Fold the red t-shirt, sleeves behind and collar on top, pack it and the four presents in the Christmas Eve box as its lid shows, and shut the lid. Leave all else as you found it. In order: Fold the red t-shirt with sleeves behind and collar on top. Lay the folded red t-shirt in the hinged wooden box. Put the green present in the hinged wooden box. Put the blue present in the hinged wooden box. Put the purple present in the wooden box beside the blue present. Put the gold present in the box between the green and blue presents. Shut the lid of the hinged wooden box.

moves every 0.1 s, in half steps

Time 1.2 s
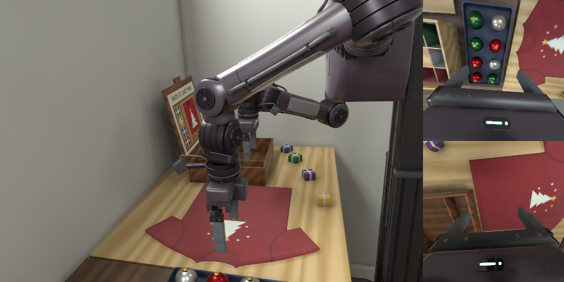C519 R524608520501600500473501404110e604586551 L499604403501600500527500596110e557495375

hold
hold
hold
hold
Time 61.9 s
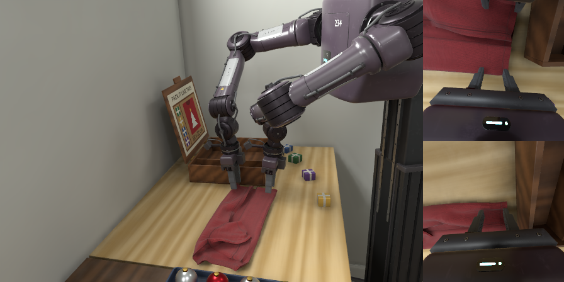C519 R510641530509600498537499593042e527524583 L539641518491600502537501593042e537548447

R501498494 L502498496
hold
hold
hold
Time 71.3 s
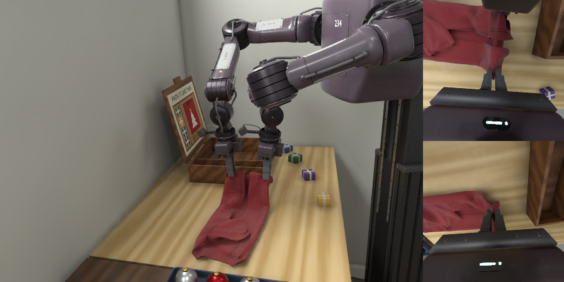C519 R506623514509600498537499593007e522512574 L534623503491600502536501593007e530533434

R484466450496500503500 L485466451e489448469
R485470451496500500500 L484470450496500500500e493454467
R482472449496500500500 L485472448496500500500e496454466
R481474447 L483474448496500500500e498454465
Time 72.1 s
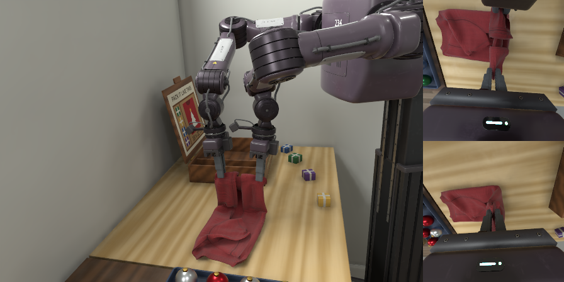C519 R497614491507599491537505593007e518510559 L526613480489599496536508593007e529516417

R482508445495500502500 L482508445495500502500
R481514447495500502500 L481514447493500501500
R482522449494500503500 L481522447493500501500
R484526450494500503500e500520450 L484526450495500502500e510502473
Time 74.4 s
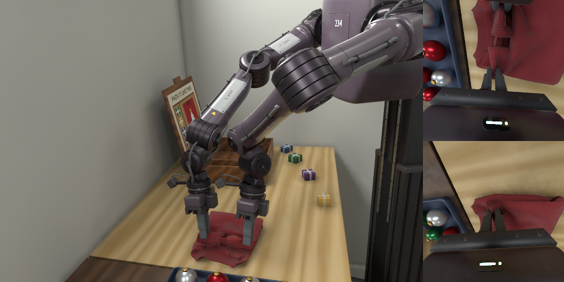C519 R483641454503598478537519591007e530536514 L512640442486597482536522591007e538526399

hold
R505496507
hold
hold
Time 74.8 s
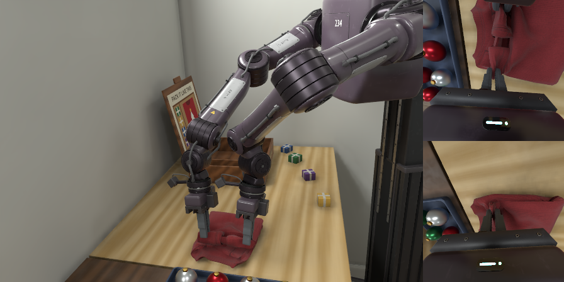C519 R483641454503598478537519591007e529535516 L512640442486597482536522591007e538526399

R505498503500498500538 L504498502500500500538
Le496494503
hold
L501498503
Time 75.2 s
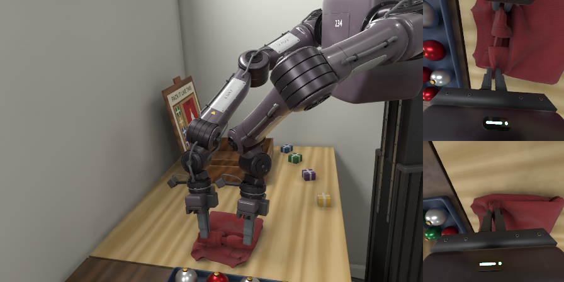C519 R483641454503598478536519591007e530535515 L512640442486597482535522591007e538525400

hold
hold
hold
hold
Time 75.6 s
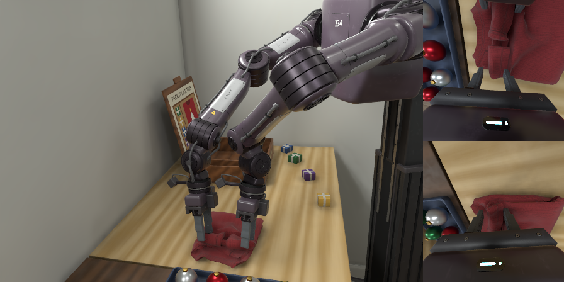C519 R483641454503598478536519591045e530535515 L512640442486597482536522591045e538525400

hold
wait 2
R506486506 L502486505
R505472507 L502472508500502500500
R505456512497502501500 L503458511500504500500
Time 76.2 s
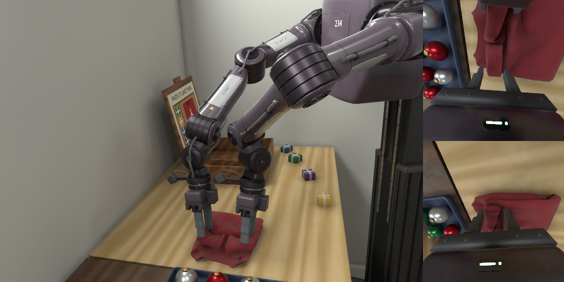C519 R484637455503598478536519591045e527533518 L512636443486597482537522590045e537524399

R510448515e470456543 L502452513501506498500
R513454523502500501500 L501458510500516496500
R518468530504500502500 L502470505499526493500
R524478536505500503500 L498480499500532491500
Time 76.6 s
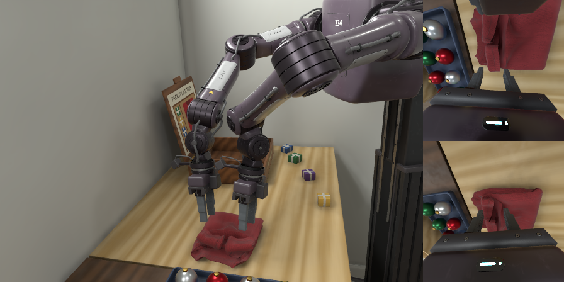C519 R486628460501598479536519591045e521524529 L512628445487598485551520584045e538518398

R527482542506500501500 L496484498502534492500
R529486547506500501500 L496486498502532492500e502478492
R530488550506500501500 L496486498500532491500
R533490552506500501500 L495488497500532491500
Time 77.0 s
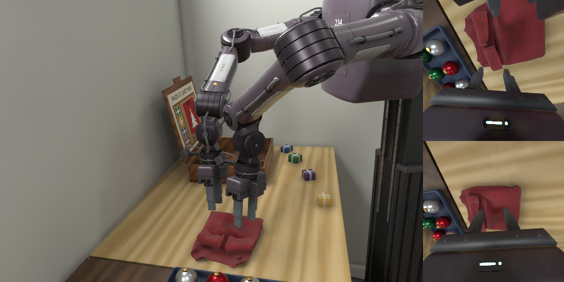C519 R493626470500599484536515592045e519519539 L511625444491599489571514568045e539514396

R534490550505502503500 L496490495502532492500
R533492548505502503500 L496492495502532492500
R533494543506500501500 L495494497502532492500
R531496539506500501500 L494496499502534492500
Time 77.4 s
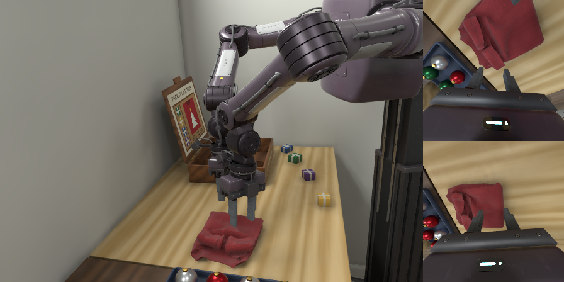C519 R499624480498599488537511592045e518516548 L509624443495600492587508549045e539512394

R528498533506500501500 L496496500500534491500
R526498523504500502500 L496496503500532491500e498508504
R524498518504500502500 L494498503501532494500
R525498513503500504500 L494500503500534496500
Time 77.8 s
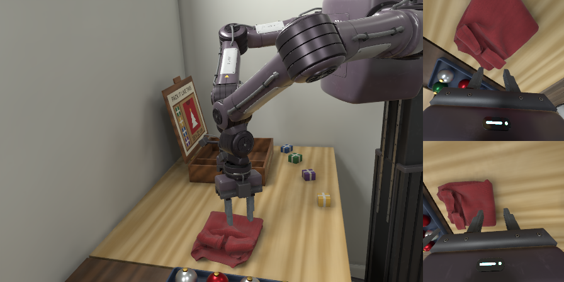C519 R505624484496600491537509593045e518515552 L507624443499600494597503524045e539512395

R526498512 L490498506500534496500
R524500511501500503500 L488498509500532496500
R524500511502500505500 L485498510499532497500
R525500509 L486498509502534496500
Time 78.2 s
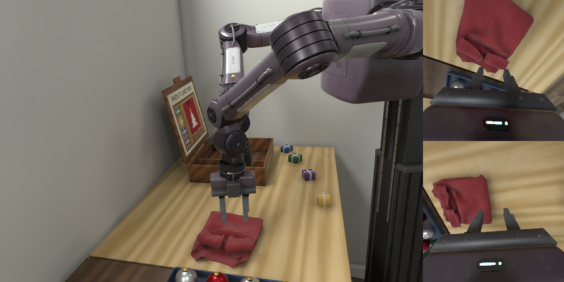C519 R510624487493599492536510593045e518515554 L504624445501600494600499499045e537511398

R526498507501502503500e500498500 L484498509502534496500
R526498507501502503500e500496500 L483498511500534496500
R524498506500500504500e500496500 L483498511500534496500
R524500506500500504500e500500500 L482498513499532497500
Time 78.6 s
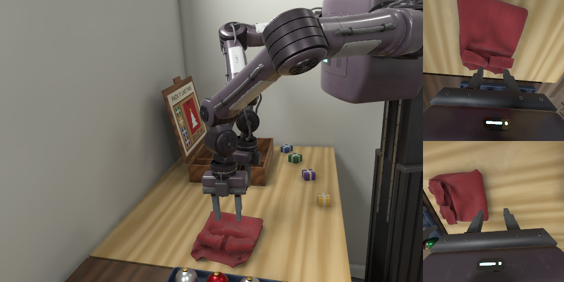C519 R515624488491599493537510592045e518514555 L500624447503600495596496472045e535510403

R524500506503500504500 L482498513499532497500
R522498505503500504500 L483498511502534496500
R521498502501500503500 L483498511502534496500
R520500502501500503500 L484498512500534496500
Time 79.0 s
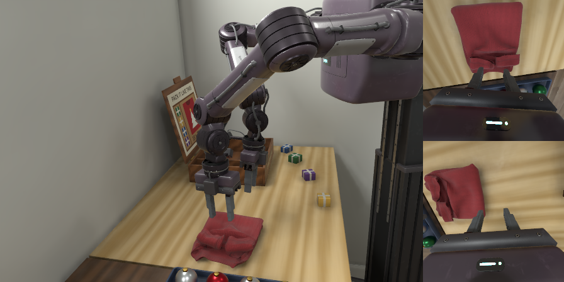C519 R519624488488599494537510592045e518515554 L496624449504600494585494448045e532509408

R519500503502500505500 L484498512500532496500e489510524
R514498503 L486498513500532496500
R513498500501500503500 L489500512500534496500
R509498500501500503500e498502495 L489498512501534498500e492508523
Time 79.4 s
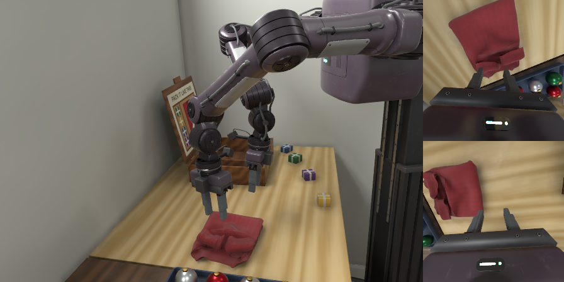C519 R522624489485599495536510593045e518515553 L492624452506600493569491428045e530510414

R509500500501500503500 L491498513501534498500e493514517
R508500498 L494500515500534496500
R507500495 L493500517500532496500
R506502494 L496502520502532496500e493512526
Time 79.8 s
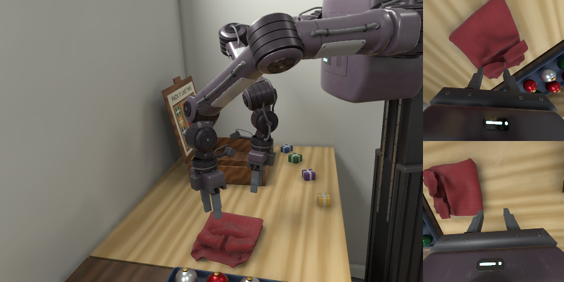C519 R523624488484599495536510593045e518515551 L490624455507599492548490413045e529511418

R504502493 L495500522502534496500e494518524
R503504490 L496502525500534496500
R504506488 L496504528500532496500
R503506486 L499504531502532496500
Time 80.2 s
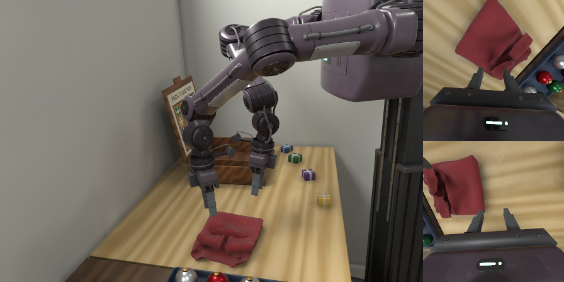C519 R524626485485599495536510593045e518516549 L489625461509599491523489403045e528513425

R501506485 L501504532502534496500e493512537
R500508484 L502504533500534496500e494520540
R500510484 L502506533500534496500
R498510483 L505508537502534496500
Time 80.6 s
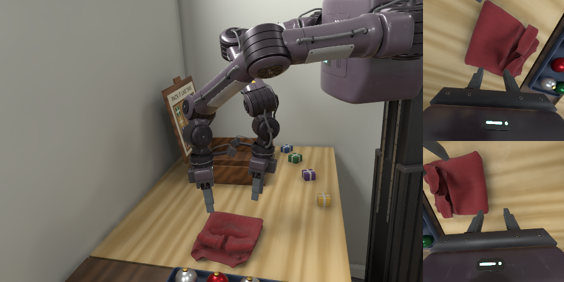C519 R523628482485599495536510593045e518519546 L489627469510599489496490401045e527515432

R499512481 L509510539502532496500e497520544
R498518478 L512516541502532496500e502528542
R496524478 L516524543502532496500e503534545
R495530475 L517532541502526496500e508538543
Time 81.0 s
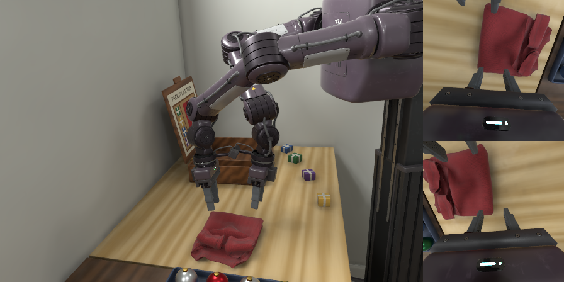C519 R522633477485599495536510593045e519522541 L491632478510599488472492404045e527520441

R494532477 L517538536502518496500e510546540
R496526482 L514532528501512498500e512540532
R499518488 L513522518500508500500e511532522
R501508494 L507508508e508518511
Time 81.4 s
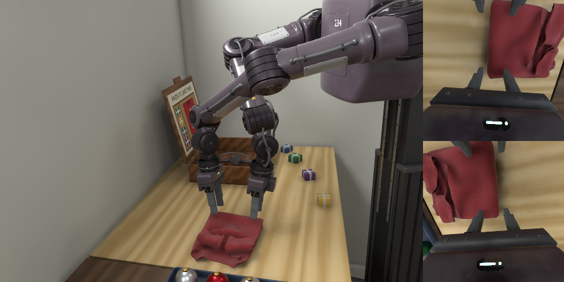C519 R521638473485599495536510593045e520526536 L493638484511599488464493407045e529528447

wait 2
L503498499
hold
R501500498
R499500497 L504498497
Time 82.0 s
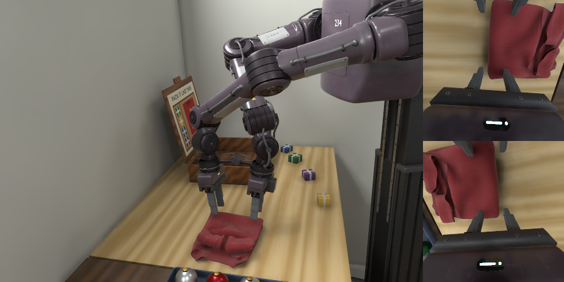C519 R521638473484599495536511593045e520526536 L493638484510599488464493407045e530529447

hold
R501498498
hold
hold
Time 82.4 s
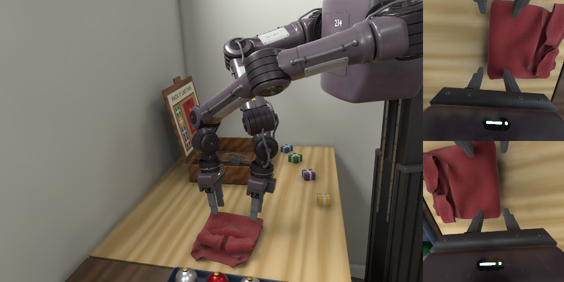C519 R521638472485599495536510593045e520526535 L493638483510599488464493407045e529528447

R504502497 L502504496
R506510489501498498500 L498512487501498503500
R505518487 L498520483
R502526492500498500500 L500528487
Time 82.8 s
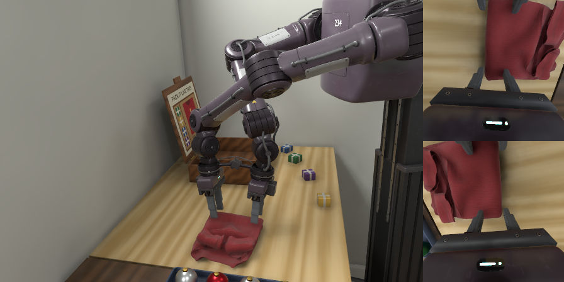C519 R521641471485599495536510593045e521528533 L493641481509599489465493407045e530530446

R502530496 L502532496
R500530500 L504530502
R501526503 L504528500
R502520501 L505524498
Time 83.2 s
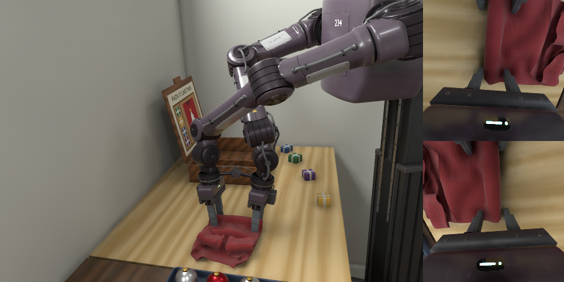C519 R521647470485599495535510593045e523532532 L492647481509599488465492407045e532535449

R503516499
R502514501501500498500 L504510500
R502510501 L504508502
hold
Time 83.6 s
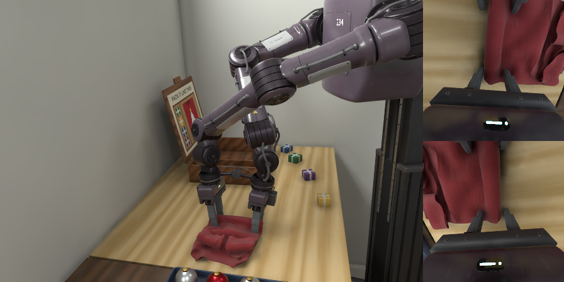C519 R521648470485599495535510593045e523533532 L492647481509599487465491407046e532535451

R502508501 L504506500
R504506502
hold
hold
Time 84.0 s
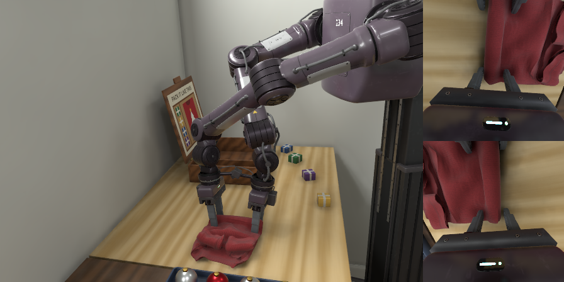C519 R521648470485599494535511593045e523533532 L492647481509599487465491407045e532535450

hold
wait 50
R502506501501500498460 L504506500503500499460
R502506501501500498460 L504506500503500499460
R504506502501500498460 L504506500503500499460
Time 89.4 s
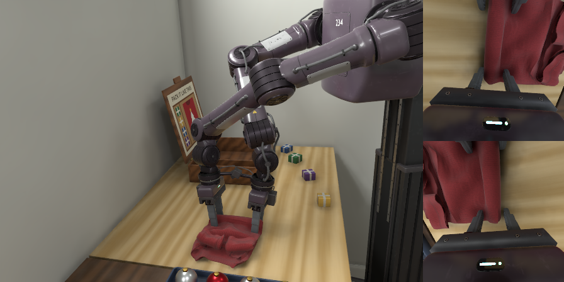C519 R521648470485599494535511593045e523533532 L492647481509599487465491407037e532535450

L504506500503500499490
R504506502503500499460 L507506504503500499490
R503506506503500499490 L506506501503500499490
R503508506503500499492 L505506498503500499490
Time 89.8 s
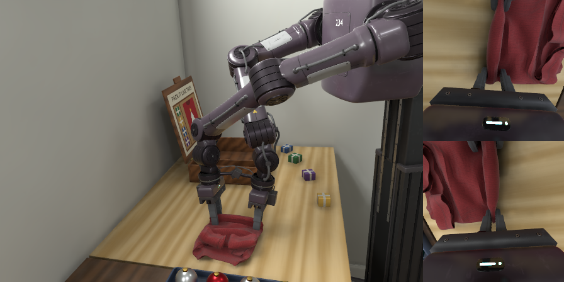C519 R521647470485599494535511593008e523533532 L492647481509599488465492407023e532535449

R502508505 L504506500501500498490
L505508503501500498490
R501504503501500498491 L506508501503500499490
R502506501501500498491 L506506501503500499490
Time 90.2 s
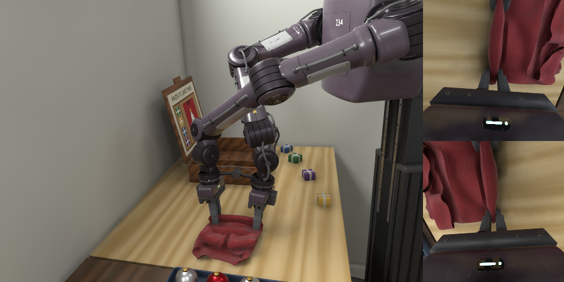C519 R521647470485599494535511593009e523533532 L492647481509599488465492407015e532535449

R503506504503500499495 L506506501503500499492
R502506505503500499495 L506508501501502498492
R503506504501500498495 L506506501501502498492
R503506504500500500495 L506506501501500498494
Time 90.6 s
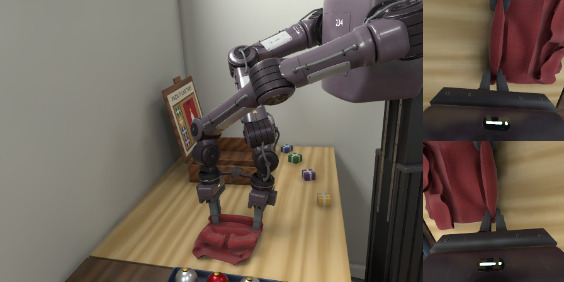C519 R521647470485599494535511593008e523533532 L492647481509599488465492407012e532535450

L505506498502498501494
L505506498502500501494
hold
L505506498501500498495
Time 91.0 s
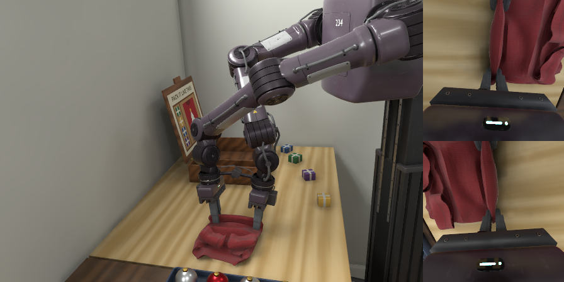C519 R521647470485599494535511593008e523533532 L492647481509599488465492407010e532535449

L505506498501500498495
L505506498500500500495
hold
R503508504
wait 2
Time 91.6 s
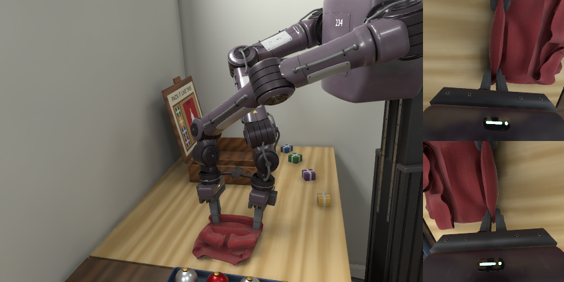C519 R521647470485599494535511593008e523533532 L492647481509599488465492407010e532535449

R503506504
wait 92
L505504498
R502498501504500497500 L505500496500502500500
R501488498506500497500 L504492493500504500500
R499478493 L501480489500504500500
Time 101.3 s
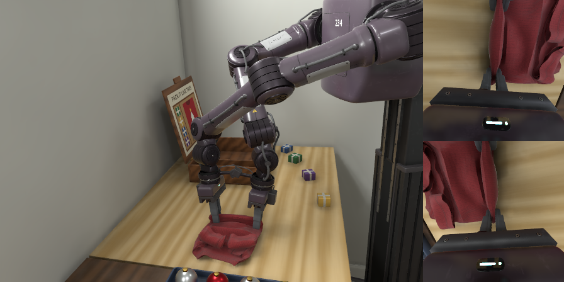C519 R521646470486599496535508593008e523532531 L492646481509599488464492407009e531534448

R499468490 L499468486
R498458487 L500456484
R499450486 L500450484
R498448487 L499448486498498499500
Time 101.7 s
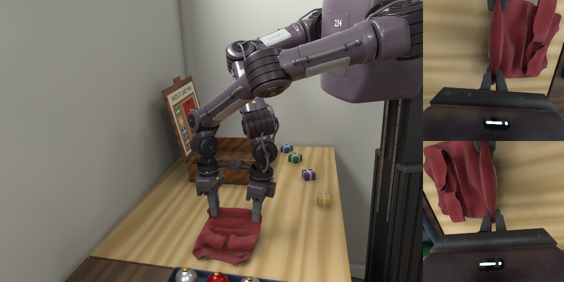C519 R520637467487599497535508593008e522528530 L491637477508599488463492407009e528527441

R497448489500498500500 L498446487
R497446489 L498446487500498500500
R499446490 L497446489
R498448492502498501500 L498446487
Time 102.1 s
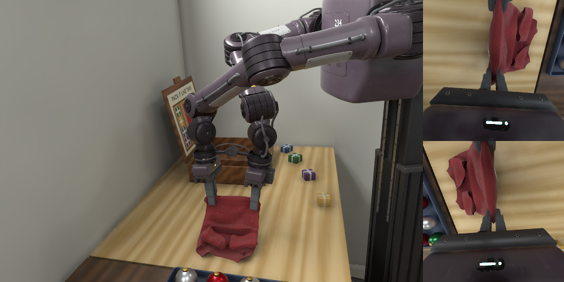C519 R519626464487599497534508594008e521521531 L490625475508599488464492407009e527519435

R498448492 L499448490501498498500
R498446492e498468495 L498448492
R497446494503500499500e499466493 L497446494503498499500
R496446495504498497500e501468494 L497446494504498497500e499466488
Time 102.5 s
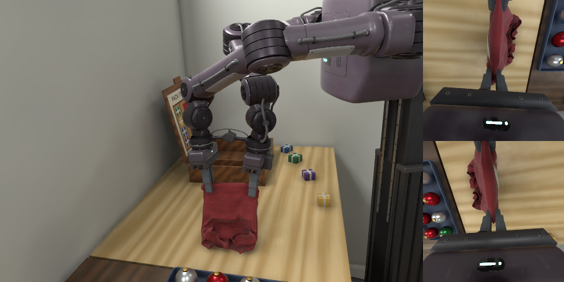C519 R518614462487599498533506594008e520514530 L489614473509599490466493406009e527512430

R495448497504498497500 L497446494504498497500e501456494
R495446497503498499500 L496446495503498499500e503456495
R496446500504498500500e503460495 L496446495503496499500e504462497
R496446507504492500500e505444496 L493446496504490497500e505464498
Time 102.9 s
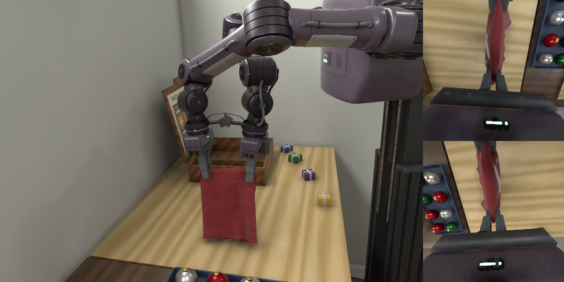C519 R517602462488599501532503595008e520506529 L488602471511599493467496406009e528502428

R496450512505486498500e508438502 L491448495504484497500e505470496
R496458516504480497500e507444508 L492456493503480499500e505476498
R495464518503476499500e505458516 L492464493503476499500e505476498
R497472519503478499500e502474517 L494474494503478499500
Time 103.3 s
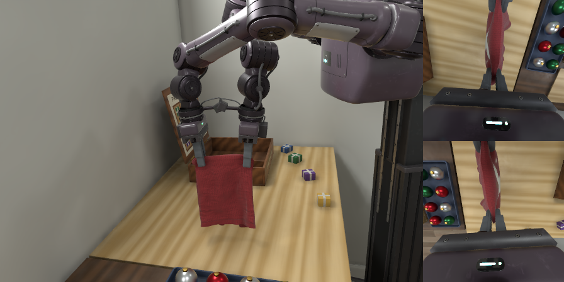C519 R515592465488599502518500598008e522494531 L485592470512599497482499402009e529495426

R499480515501482498500 L495480497503482499500
R499486511500486500500 L497486496500486500500
R500490509500490500500 L499490497500490500500
L500494500500494500500
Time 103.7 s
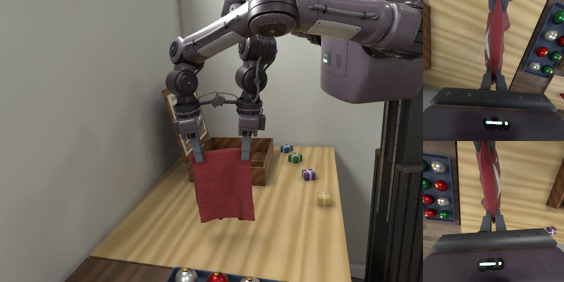C519 R514589467489599501507500600008e522491534 L484589469513599499493500400009e530494424

hold
hold
hold
hold
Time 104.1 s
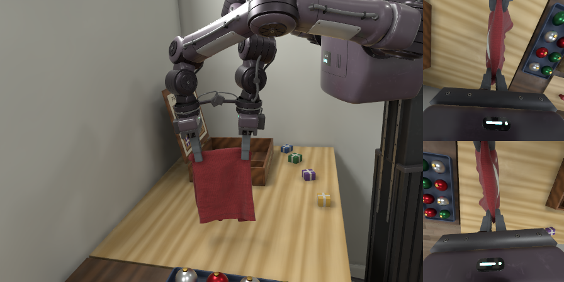C519 R514589467489599501506500600008e522491534 L484589469513599499494500400009e530494424

hold
R504498502 L504500502
hold
L504498502
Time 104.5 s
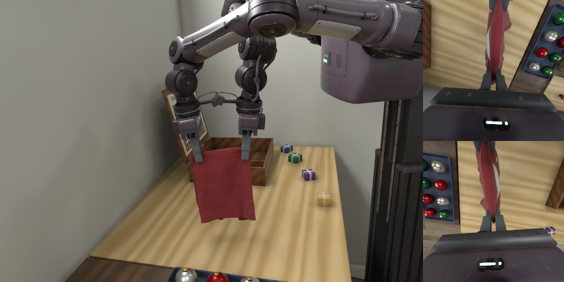C519 R515589467489599501506500600008e522491534 L484589469513599499494500400009e530494424

hold
hold
hold
hold
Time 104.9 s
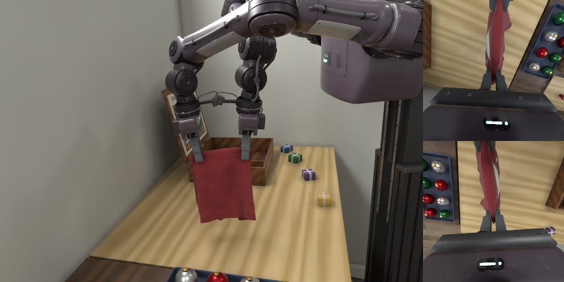C519 R514589467489599501506500600008e522491534 L484589469513599499494500400009e530494424

hold
hold
hold
hold
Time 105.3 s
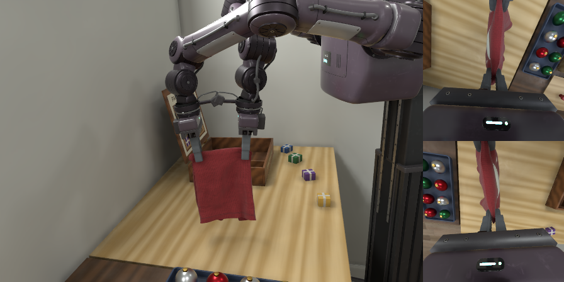C519 R514589467489599501506500600008e522491534 L484589469513599499494500400009e530494424

R502496505501494503500 L502496501499494502500
R501492507501488503500 L499492497501490503500
R501488512499486502500 L497488496501486503500e502490501
R499486515500482500500 L498486495500482500500e503482506
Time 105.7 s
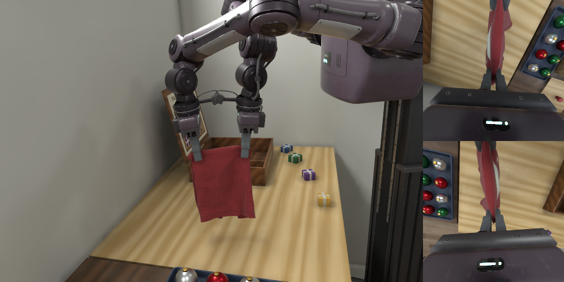C519 R514587468487599500499500600008e522489536 L483588468512599501501501400009e530493423

R495482518500476500500 L498482495500478500500e501492503
R493480521500474500500 L497480494500474500500
R493480521500474500500 L496478491500472500500
R491482520500472500500 L498480492500472500500
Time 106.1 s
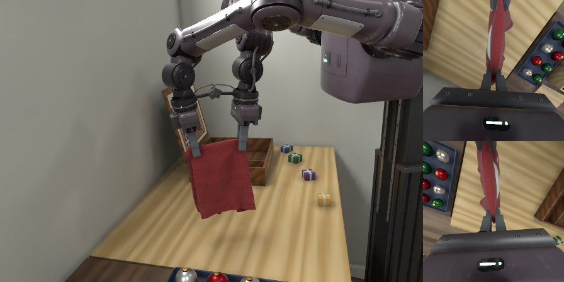C519 R512584473488599498480499598008e523485542 L482584467512599503519501402009e531491421

R489482521500472500500 L499482490500472500500e502494496
R490482522500472500500 L499484493500472500500e504486500
R489484521500474500500 L501484494500472500500
R490486519500474500500 L501486494500472500500
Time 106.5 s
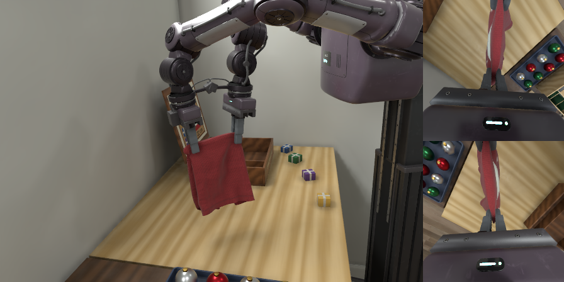C519 R509580477488599496460499592007e524482548 L481580465511599505540500408009e532489419

R488488518500472500500 L501488494500474500500
R487490520500472500500 L502492492498474499500
R488492518498472499500 L504492493500472500500e502498492
R486492517500474500500 L504492493500472500500e507488492
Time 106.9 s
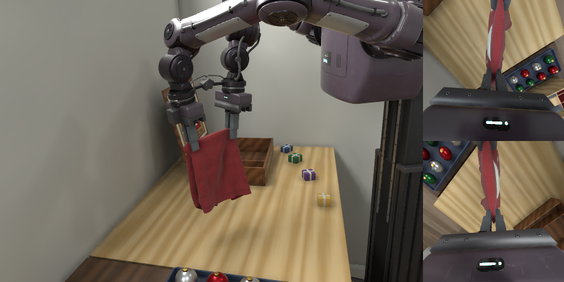C519 R506578481490599493441500581007e525480554 L481578463510599508558500419009e533489415

R486492517500474500500 L506492494499472502500e504492493
R486492517500472500500 L506492497500472500500
R484492516500472500500 L505492496500472500500
R482494516500472500500 L506494497500472500500
